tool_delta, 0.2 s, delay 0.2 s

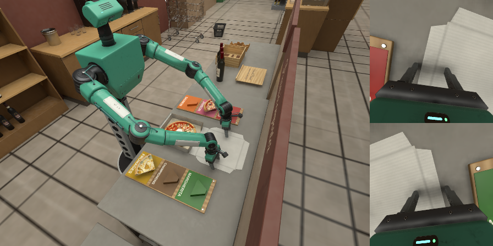R 138 965 596, 21 98 -7, -52 5 -85, 70. L 257 965 846, 18 98 -12, -36 -5 -93, 71. Base. Camera 984, -4 71 70, 100 5 0

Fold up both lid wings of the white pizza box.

R498500505500500500500 L498500506500500500500 B500500500
